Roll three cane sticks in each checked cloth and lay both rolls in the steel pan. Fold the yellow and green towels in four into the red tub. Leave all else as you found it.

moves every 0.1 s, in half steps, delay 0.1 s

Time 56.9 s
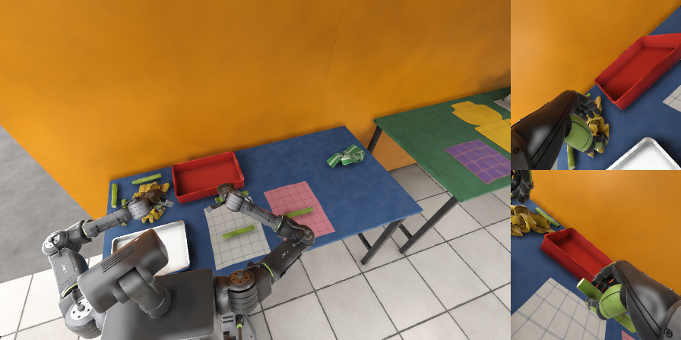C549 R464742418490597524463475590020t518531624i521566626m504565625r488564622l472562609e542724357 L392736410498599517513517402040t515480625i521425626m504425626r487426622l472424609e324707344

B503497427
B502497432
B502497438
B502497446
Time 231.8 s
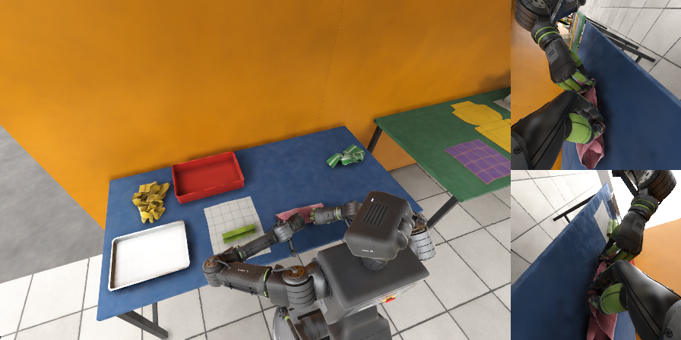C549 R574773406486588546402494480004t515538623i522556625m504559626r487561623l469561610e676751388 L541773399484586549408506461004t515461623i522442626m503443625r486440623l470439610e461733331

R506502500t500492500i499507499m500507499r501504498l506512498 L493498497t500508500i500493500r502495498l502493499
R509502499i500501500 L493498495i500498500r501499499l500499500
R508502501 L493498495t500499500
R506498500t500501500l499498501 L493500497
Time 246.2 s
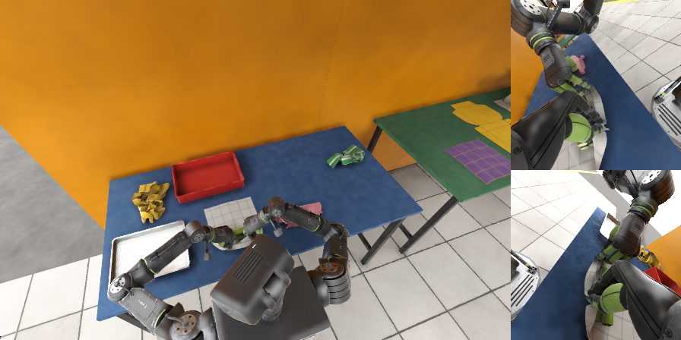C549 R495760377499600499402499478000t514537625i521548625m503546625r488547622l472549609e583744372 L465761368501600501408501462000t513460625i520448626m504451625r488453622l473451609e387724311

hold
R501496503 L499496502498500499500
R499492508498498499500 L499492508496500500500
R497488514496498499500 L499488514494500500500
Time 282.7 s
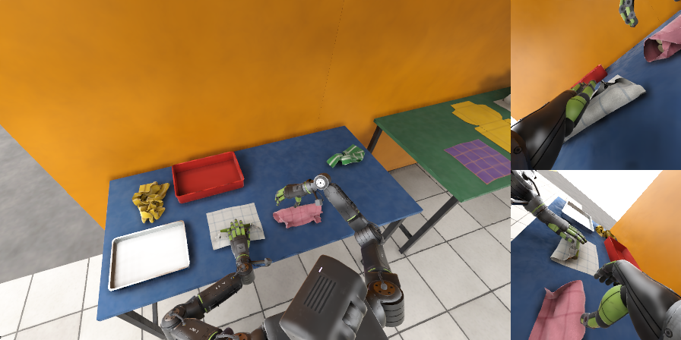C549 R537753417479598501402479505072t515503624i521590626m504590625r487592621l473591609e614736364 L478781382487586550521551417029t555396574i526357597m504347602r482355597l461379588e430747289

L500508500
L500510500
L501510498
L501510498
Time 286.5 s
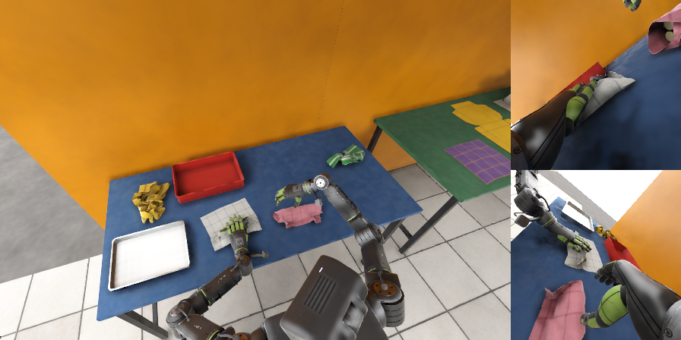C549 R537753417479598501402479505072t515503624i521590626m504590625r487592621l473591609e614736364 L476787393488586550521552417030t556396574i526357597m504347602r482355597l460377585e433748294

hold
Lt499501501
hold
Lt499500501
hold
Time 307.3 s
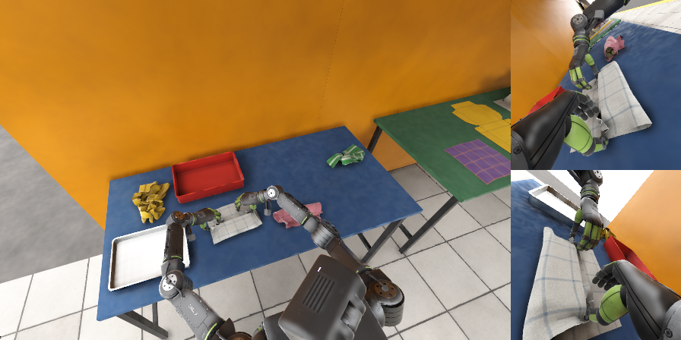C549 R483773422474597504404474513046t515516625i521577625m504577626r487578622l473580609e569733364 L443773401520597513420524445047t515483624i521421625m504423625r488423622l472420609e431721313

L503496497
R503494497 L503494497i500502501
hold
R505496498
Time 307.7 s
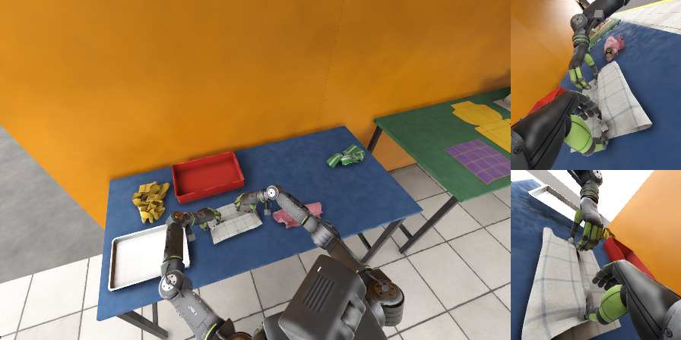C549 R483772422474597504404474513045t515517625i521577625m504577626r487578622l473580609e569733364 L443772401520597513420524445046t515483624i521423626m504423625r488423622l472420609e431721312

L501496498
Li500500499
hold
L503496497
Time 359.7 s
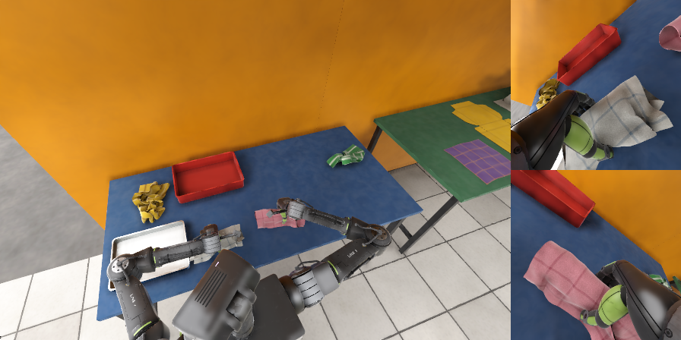C549 R529756404500600500480500598047t518508624i521573625m504566627r488567621l472568609e604708348 L451759374500600500534500406081t516503624i521407625m503408625r487410621l472411609e388709322

B500507498
B500506499
B500504499
B500503499
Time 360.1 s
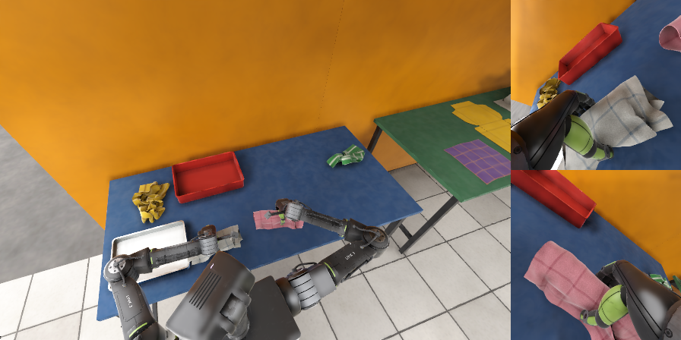C549 R527756402500600500481500598047t518508624i521574625m504566627r488567621l472568609e602708346 L449759373500600500533500406081t516503624i521407625m503408625r487410621l472411609e386709321

hold
hold
B500501500
B500502500
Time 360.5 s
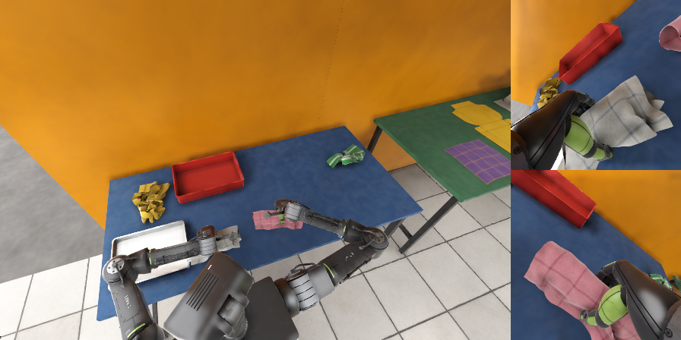C549 R527756402500600500481500598047t518508624i521574625m504566627r488567621l472568609e601708345 L448759373500600500533500406081t516503624i521407625m503408625r487410621l472411609e385709321

B500503499
B500504499
B500506499
B500507499
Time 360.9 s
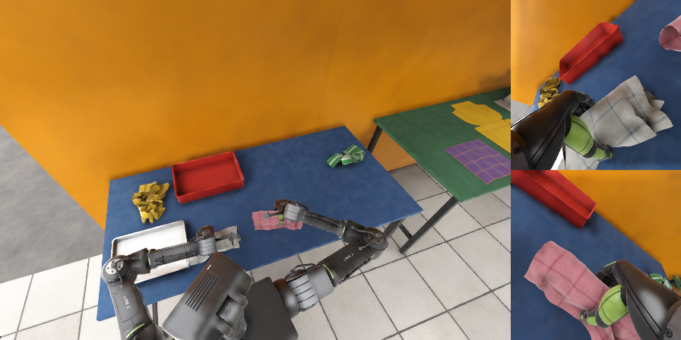C549 R526756401500600500481500598047t518508624i521574625m504566627r488567621l472568609e600708344 L448759372500600500533500406081t516503624i521407625m503408625r487410621l472411609e384709320

B500507498
B501508498
B501509498
B500510498
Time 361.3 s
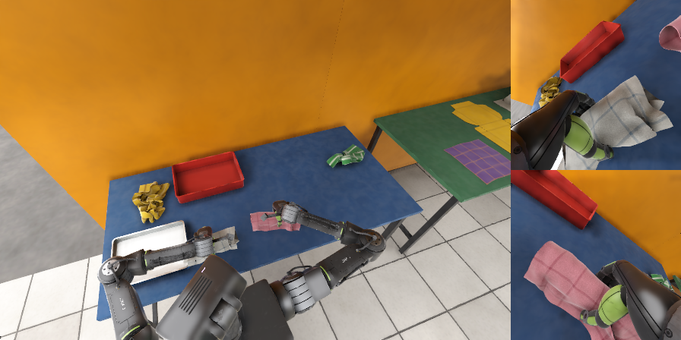C549 R523755400500600500482500598047t518508624i521574625m504566627r488567621l472568609e597708342 L445759371500600500533500405081t516503624i521407625m503408625r487410621l472411609e380709320

B500510498
B500510497
B500510497
B500511498
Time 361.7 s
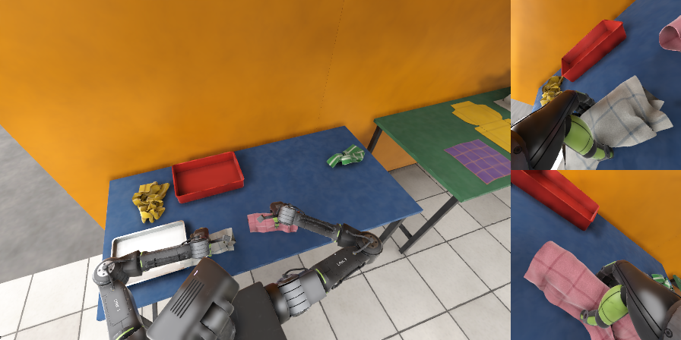C549 R520755398500600500483500598047t518508624i521574625m504566627r488567621l472568609e594708340 L442759370500600500532500405081t516503624i521407625m503408625r487410621l472411609e378709319

B500511498
B500510498
B501509498
B501509498
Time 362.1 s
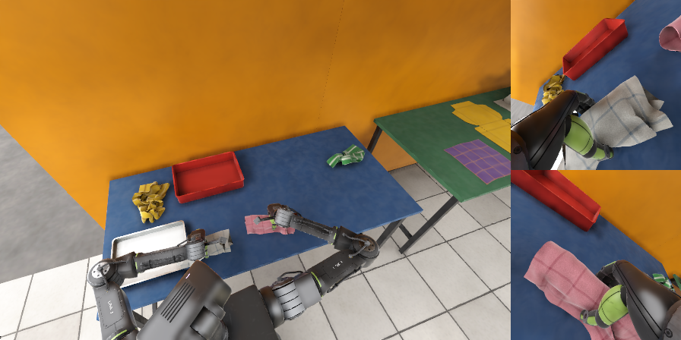C549 R517755396500600500483500599047t518508624i521574625m504566627r488567621l472568609e589708337 L438759368500600500531500405081t516503624i521407625m503408625r487410621l472411609e373709317

B500509498
B500508498
B500506498
B500505498
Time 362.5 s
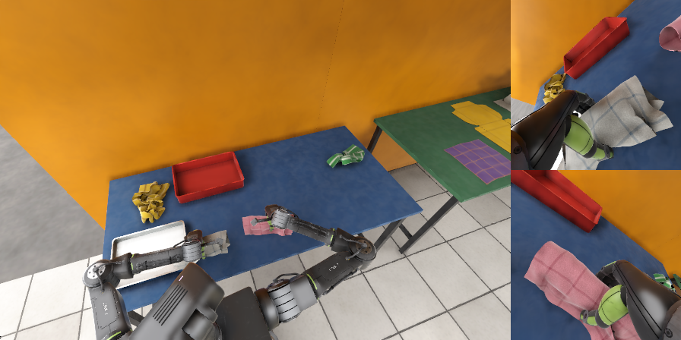C549 R514756394500600500484500599047t518508624i521574625m504566627r488567621l472568609e587708335 L435759367500600500531500405081t516503624i521407625m503408625r487410621l472411609e370709317

B500504499
B500504500
hold
hold
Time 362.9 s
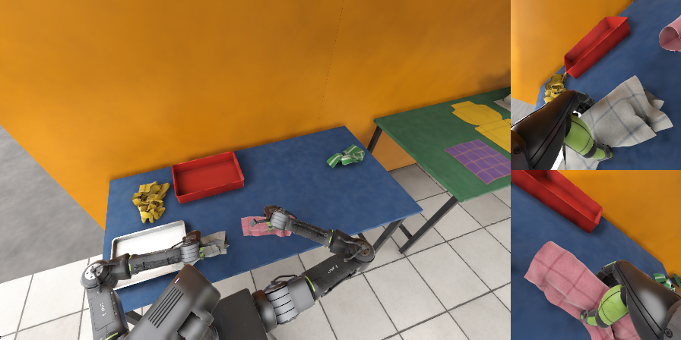C549 R513756393500600500484500599047t518508624i521574625m504566627r488567621l472568609e586708334 L434759366500600500530500405081t516503624i521407625m503408625r487410621l472411609e369709317

B500501499
hold
B500503499
B500504499
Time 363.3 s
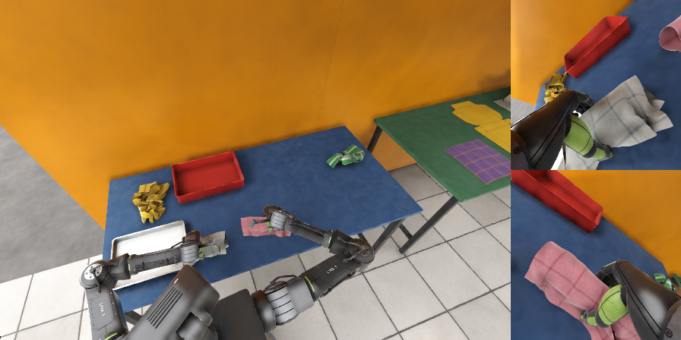C549 R513756393500600500484500599047t518508624i521574625m504566627r488567621l472568609e585708334 L434759366500600500530500405081t516503624i521407625m503408625r487410621l472411609e368709316

R497494497 B500506499
B500507499
B501508498
B501508498
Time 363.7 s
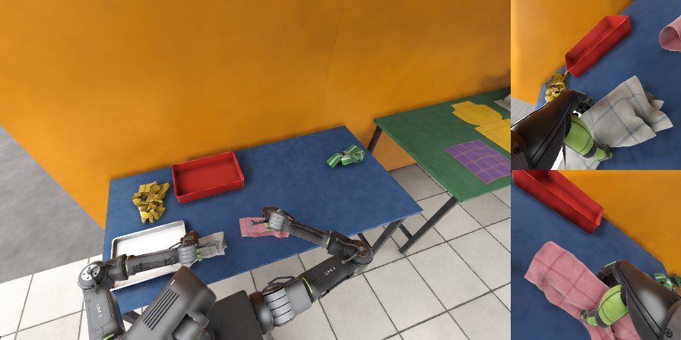C549 R511755392500600500485500599047t518508624i521574625m504566627r488567621l472568609e583708333 L432759365500600500530500405081t516503624i521407625m503408625r487410621l472411609e366709316

B500509498
B500509498
B500510497
B500510497
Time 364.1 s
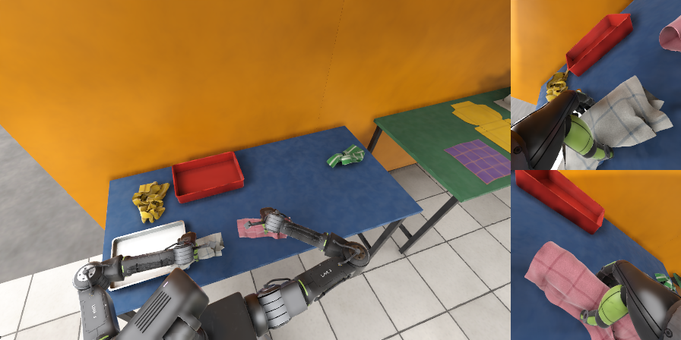C549 R508755390500600500485500599047t518508624i521574625m504566627r488567621l472568609e579708330 L428759364500600500529500404081t516503624i521407625m503408625r487410621l472411609e362709315

B500511498
B500511498
B500510498
B501509498
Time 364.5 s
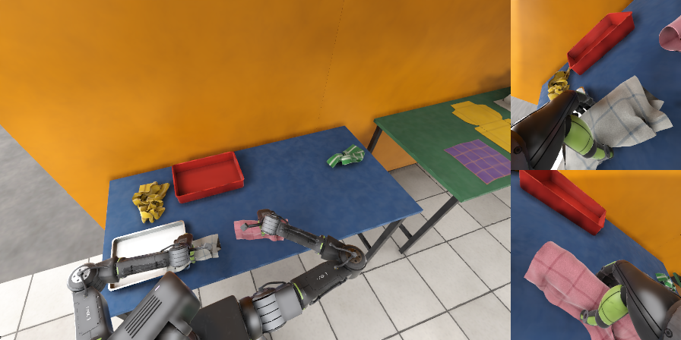C549 R505756388500600500486500599047t518508624i521574625m504566627r488567621l472568609e576708328 L425759363500600500529500404081t516503624i521407625m503408625r487410621l472411609e359709314

B501509498
B500509497
B500508498
B500507499
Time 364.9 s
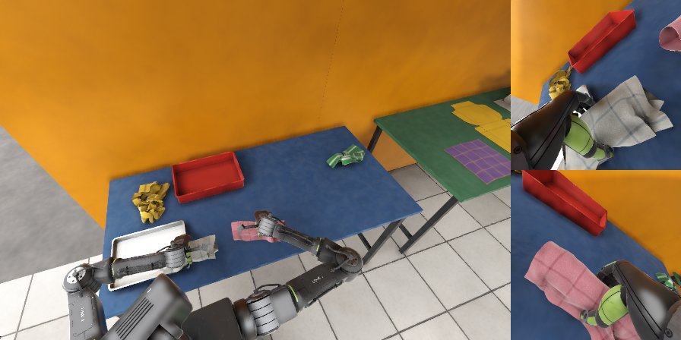C549 R502756387500600500487500599047t518508624i521574625m504566627r488567621l472568609e573708326 L422759362500600500528500404081t516503624i521407625m503408625r487410621l472411609e356709314

B500506499
B500505498
B500504499
hold
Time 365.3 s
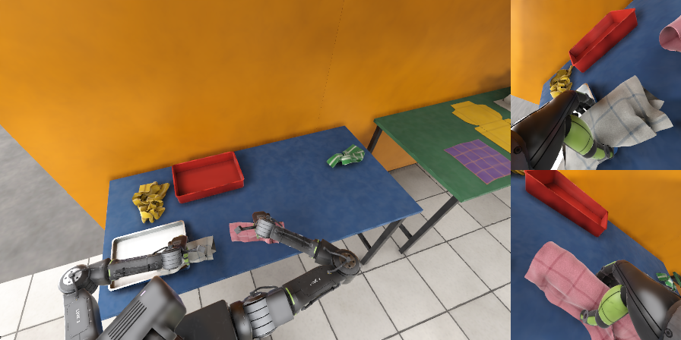C549 R500755385500600500487500599047t518508624i521574625m504566627r488567621l472568609e571708324 L420759361500600500528500404081t516503624i521407625m503408625r487410621l472411609e354709313

hold
B500501500
hold
B500503499
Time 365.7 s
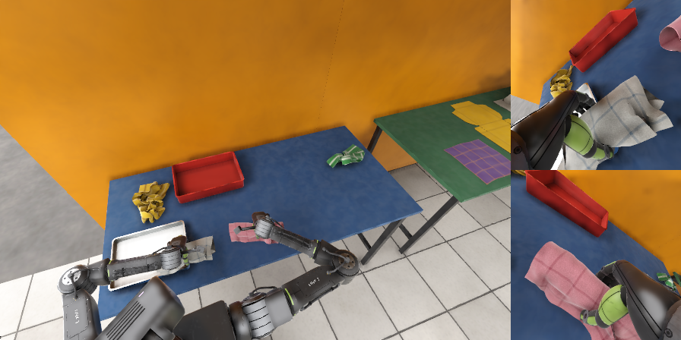C549 R500756385500600500487500599047t518508624i521574625m504566627r488567621l472568609e570708324 L420759361500600500528500404081t516503624i521407625m503408625r487410621l472411609e353709313

B500504499
B500505498
B500506498
B500508498
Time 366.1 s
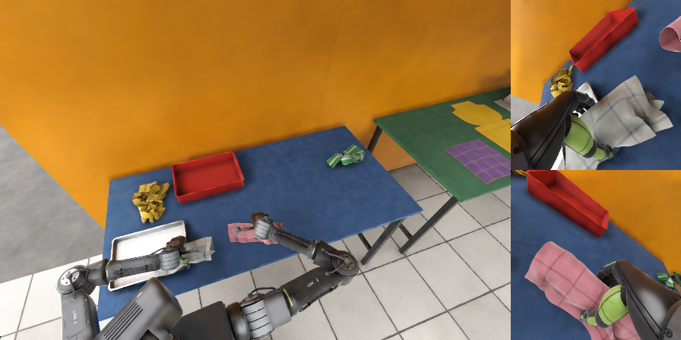C549 R498755384500600500487500599047t518508624i521574625m504566627r488567621l472568609e569708323 L418759360500600500527500404081t516503624i521407625m503408625r487410621l472411609e352709312

B501509499
B501509498
B500509498
B500510498
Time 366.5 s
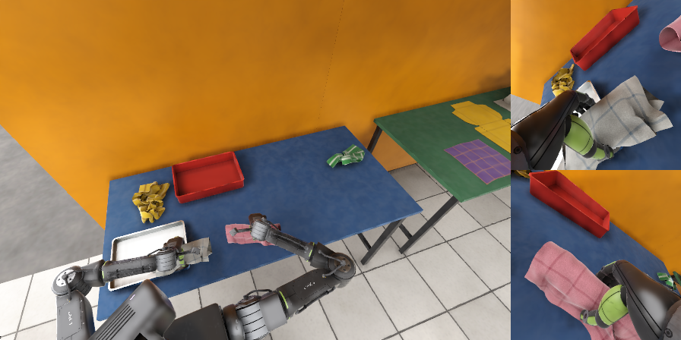C549 R496755383500600500488500599047t518508624i521574625m504566627r488567621l472568609e566708321 L415759359500600500527500404081t516503624i521407625m503408625r487410621l472411609e348709312

B500510498
B500510497
B500510497
B500511497
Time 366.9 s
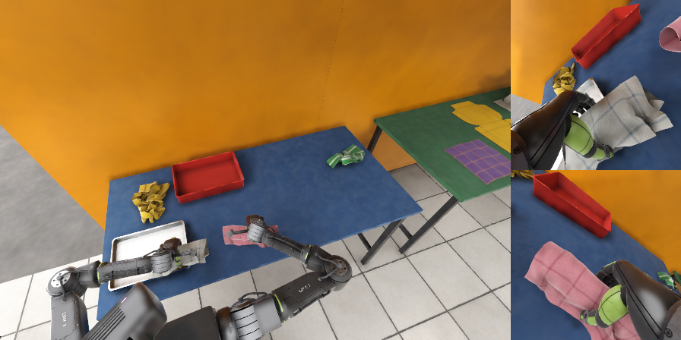C549 R492755381500600500489500599047t518508624i521574625m504566627r488567621l472568609e561708318 L412759358500600500526500403081t516503624i521407625m503408625r487410621l472411609e344709311

B500510498
B501510498
B501509498
B500508498
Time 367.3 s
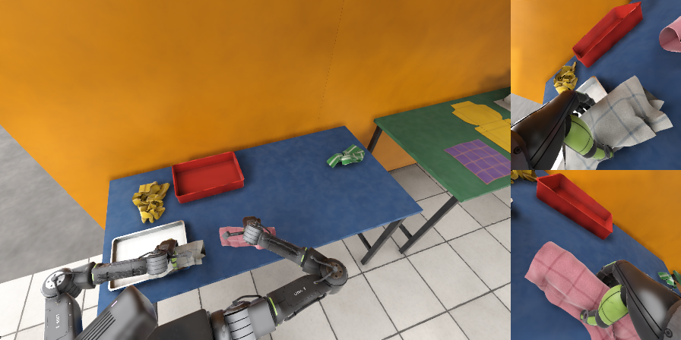C549 R489755379500600500489500599047t518508624i521574625m504566627r488567621l472568609e558708316 L408759356500600500525500403081t516503624i521407625m503408625r487410621l472411609e340709310

B500507498
B500507498
B500506499
B500504500
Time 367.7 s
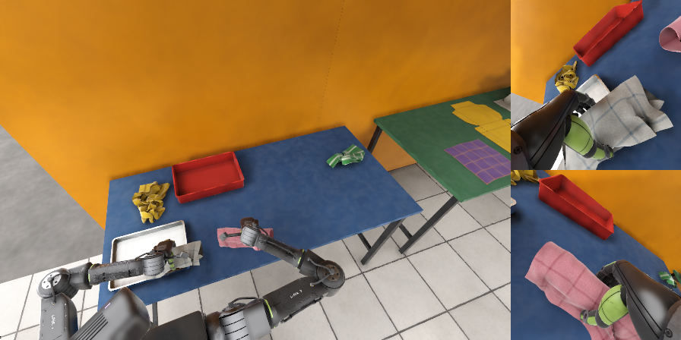C549 R487755378500600500490500600047t518508624i521574625m504566627r488567621l472568609e556708315 L406759356500600500525500403081t516503624i521407625m503408625r487410621l472411609e338709310

B500503499
hold
hold
B500501500
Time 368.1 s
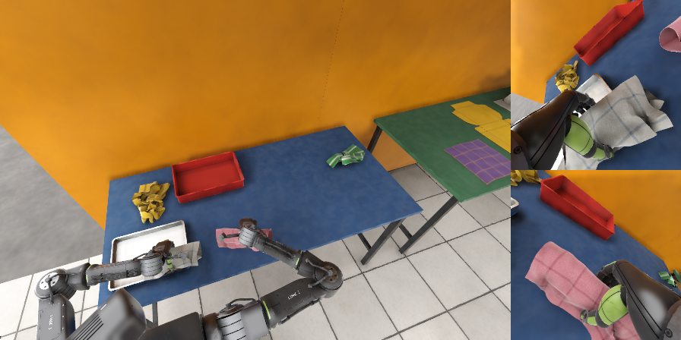C549 R486755377500600500490500600047t518508624i521574625m504566627r488567621l472568609e555708314 L405759355500600500524500403081t516503624i521407625m503408625r487410621l472411609e337709310

B500502500
B500503500
B500504499
B500506498
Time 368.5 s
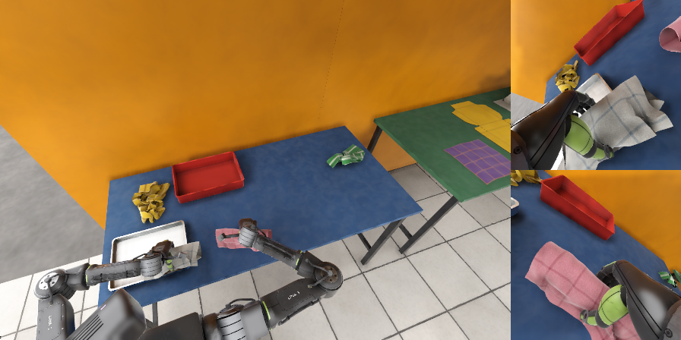C549 R485756377500600500490500600047t518508624i521574625m504566627r488567621l472568609e554708313 L404759355500600500524500403081t516503624i521407625m503408625r487410621l472411609e336709309

B500507498
B500508499
B501508498
B501509498
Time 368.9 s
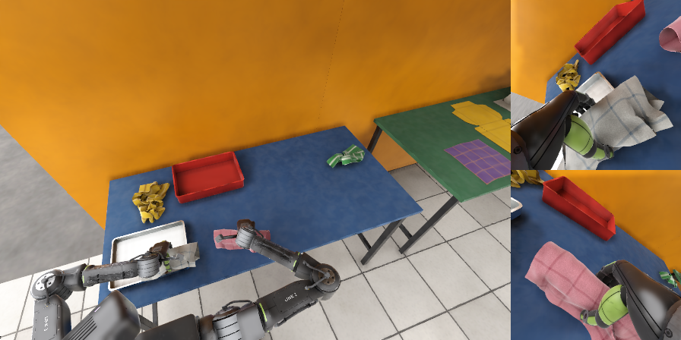C549 R483755376500600500491500600047t518508624i521574625m504566627r488567621l472568609e551708312 L402759354500600500524500403081t516503624i521407625m503408625r487410621l472411609e333709309

B500510498
B500510498
B500510497
B500510497
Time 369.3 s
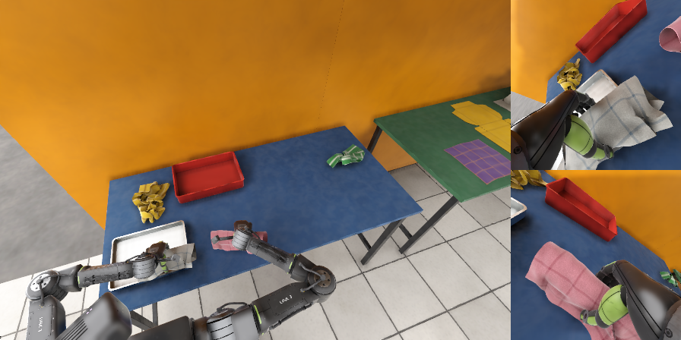C549 R480755374500600500491500600047t518508624i521574625m504566627r488567621l472568609e548708310 L399759353500600500523500403081t516503624i521407625m503408625r487410621l472411609e330709308

B500511498
B500510498
B500510498
B501509498
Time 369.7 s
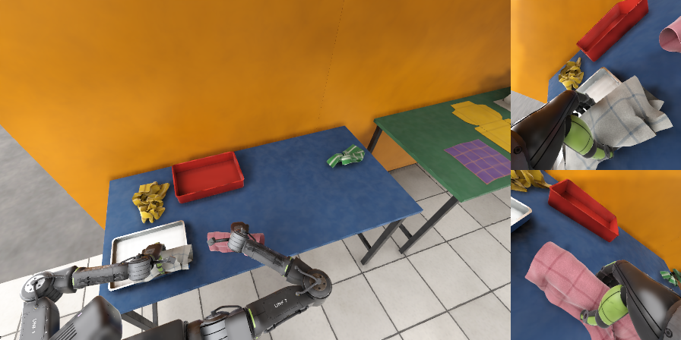C549 R477755372500600500492500600047t518508624i521574625m504566627r488567621l472568609e544708308 L395759352500600500523500403081t516503624i521407625m503408625r487410621l472411609e327709308

B501509498
B500508498
B500507498
Rt499526497m500487496 B500506498
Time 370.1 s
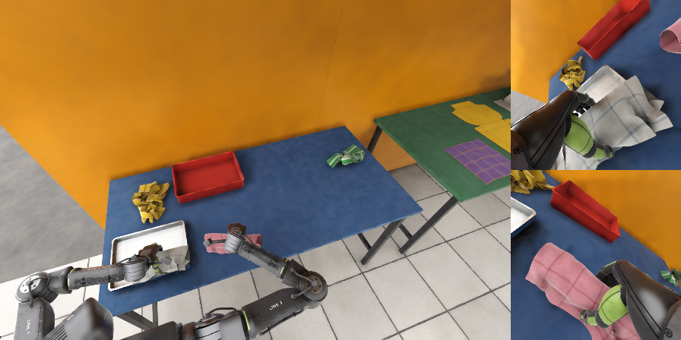C549 R474756371500600500493500600047t518508624i521574625m504566627r488566621l472568609e541708306 L392759351500600500522500402081t516503624i521407625m503408625r487410621l472411609e323709307

Ri499486498r500499500l500499500 B500505499
Rt501524496i499485497m500491497 B500504499
Ri499484497r500499500 B500503499
Rt501525496m501492497
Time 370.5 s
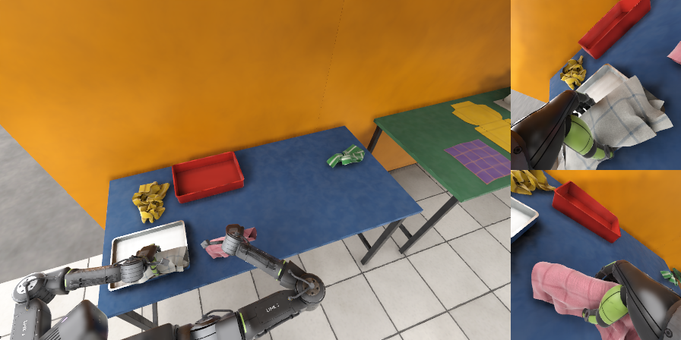C549 R472755370500600500493500600040t516512624i521575626m503558625r488565621l472567609e539708305 L391759350500600500522500402081t516503624i521407625m503408625r487410621l472411609e321709307

Rr500499500
B500502500
Rr500499500 B500504499
B500506499
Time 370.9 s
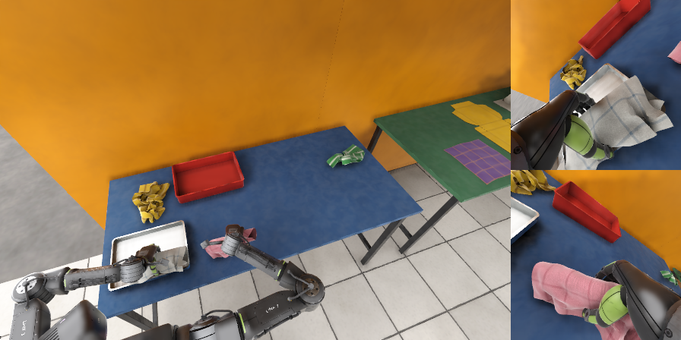C549 R472756370500600500493500600039t516512624i521575626m504558626r488564621l472567609e538708304 L390759350500600500521500402081t516503624i521407625m503408625r487410621l472411609e321709307

Rr500499500 B500508498
B501509498
Rr500499500 B501510498
B500510498
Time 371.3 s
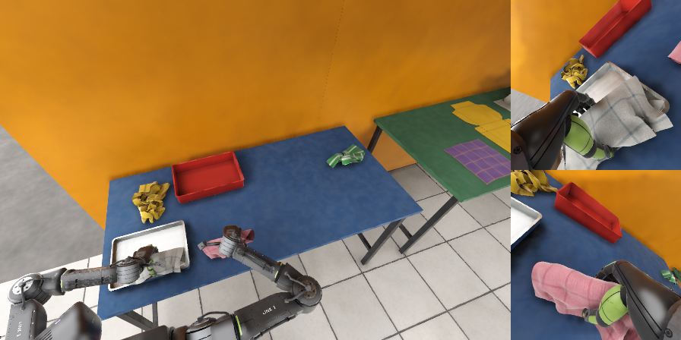C549 R469755369500600500494500600039t516512624i521575626m504558626r488563621l472567609e535708303 L388759350500600500521500402081t516503624i521407625m503408625r487410621l472411609e318709306

B500509498
Rr500499500 B500508498
B500507498
B500505499
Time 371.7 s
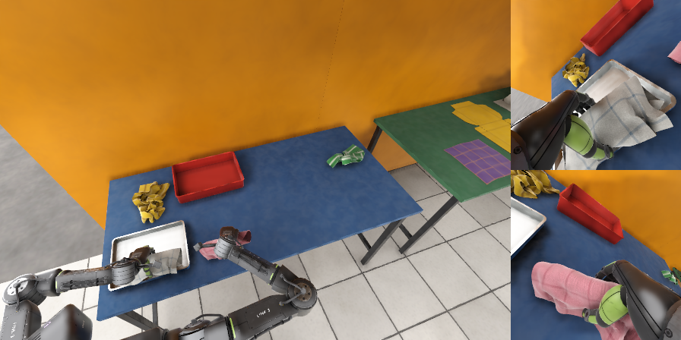C549 R466755367500600500494500600039t516512624i521575626m504558625r488562621l472567609e531708300 L384759348500600500520500402081t516503624i521407625m503408625r487410621l472411609e314709306

Rr500499500
hold
hold
Rr500499500
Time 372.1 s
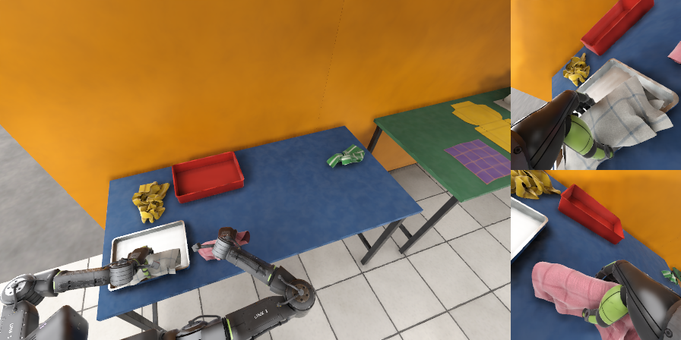C549 R465755367500600500495500600039t516512624i521575626m504558625r488561621l472567609e531708300 L383759348500600500520500402081t516503624i521407625m503408625r487410621l472411609e313709306

L497496497
hold
Rr500499500
hold
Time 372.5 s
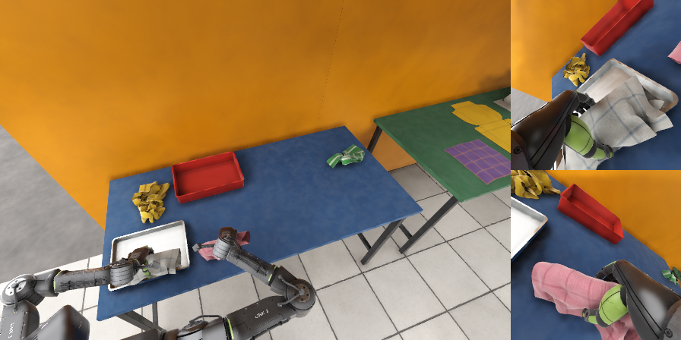C549 R465755367500600500495500600039t516512624i521575626m504558625r488561621l472567609e531708300 L383759348500600500520500402081t516503624i521407625m503408625r487410621l472411609e313709305

hold
R498496499500498504500r500499500 L496496505
R499494502502498507500 L490496513
R499496504502496511500 L486496520
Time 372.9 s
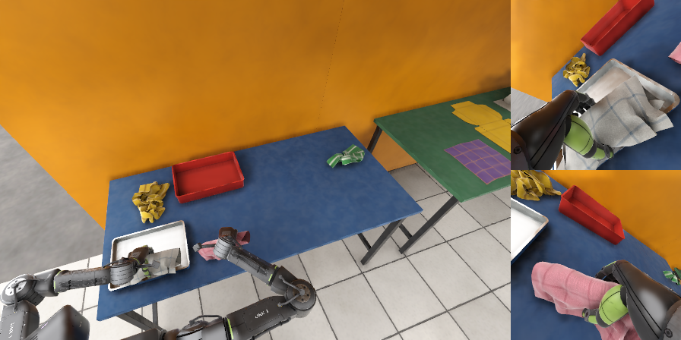C549 R465756367499600500494499600039t516512624i521575626m504558625r488559621l472567609e531707300 L383759349500600500520500402081t516503624i521407625m503408625r487410621l472411609e313709305

R498496506501494515500r500499500 L483498528
R498496506500494517500 L483498532500498500500
R497496507502492518500 L483498532
R497496507502492516500 L484498530
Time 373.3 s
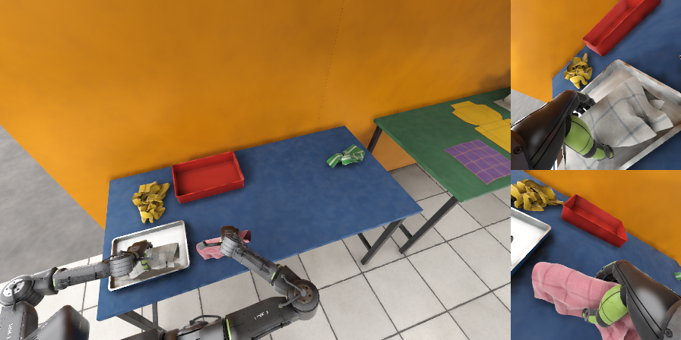C549 R464756369488599500490498599039t516512624i521575626m504558625r488558621l472567609e532699297 L380760356500600500521500402081t516503624i521407625m503408625r487410621l472411609e312709305

R498496506502494516500r500499500 L484498530
R499496504502494518500 L483498532
R499496504502494518500 L485500533502498501500
R498496506501494515500 L486502531e507494505
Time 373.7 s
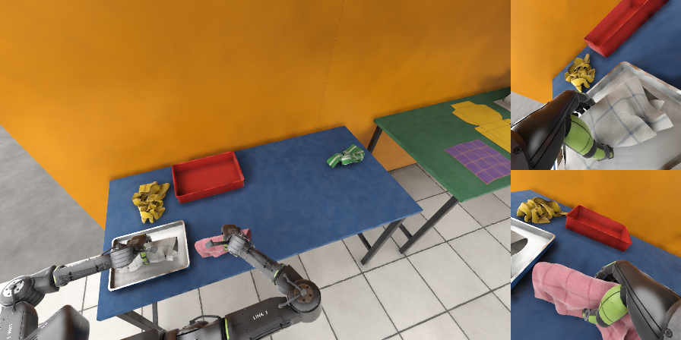C549 R464756370475597500485496599039t516512624i521575626m504558625r488558621l472567609e533692295 L376760363500600499521499402081t516503624i521407625m503408625r487410621l472411609e312709305

R496498505501492515500r500499500 L486502531
R496498505502492516500 L484502530
R497498503502492516500 L487506529
R497498503501492515500 L487508529
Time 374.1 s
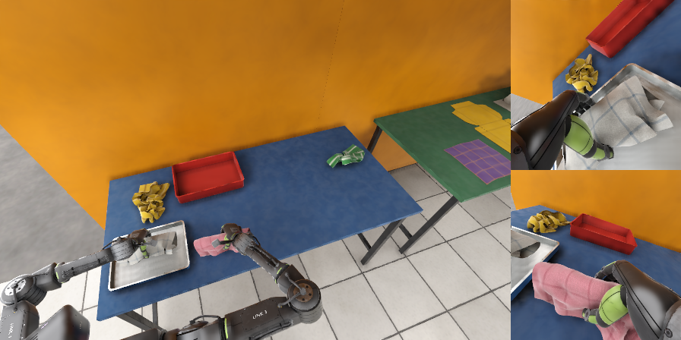C549 R463756372463593499479492598039t516512624i521574626m504558625r488557621l472567609e533689294 L373762371500600500522500402081t516503624i521407625m503408625r487410621l472411609e313709305

R496498505501492515500 L487512527
R495500502502492516500i500483497 L491518522
R497498503502494516500 L494524515
R497498503501494513500 L495526507
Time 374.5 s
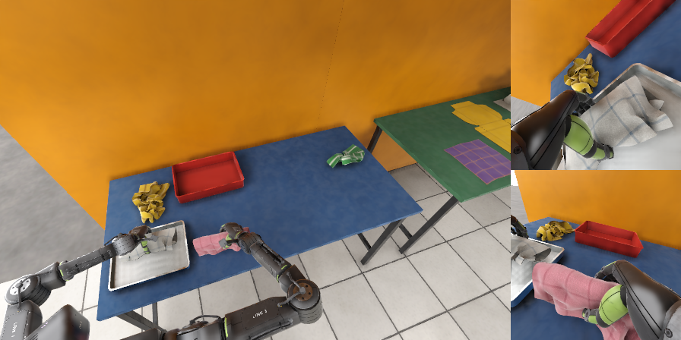C549 R462757373453588498475489596039t516512624i521574626m504558625r488557621l472567609e533690294 L371766377500600500522500402081t516503624i521407625m503408625r487410621l472411609e315711306

R495498502502494511500m500492497 L497522501
R494498500501494509500 L498516499
R494496500500496506500 L499510497
Rt501526496m501492497 L499504497
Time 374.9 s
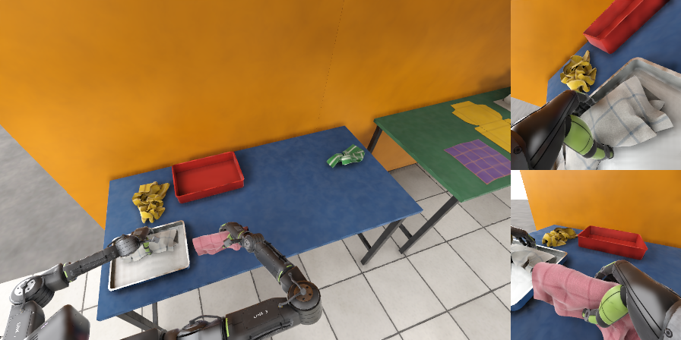C549 R461757374447585496472487595039t516512624i521574626m503558625r488557621l472567609e533694294 L371771377500600500522500402081t516503624i521407625m503408625r487410621l472411609e315714306

R499496497
hold
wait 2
L499498497
L498504499501498498500
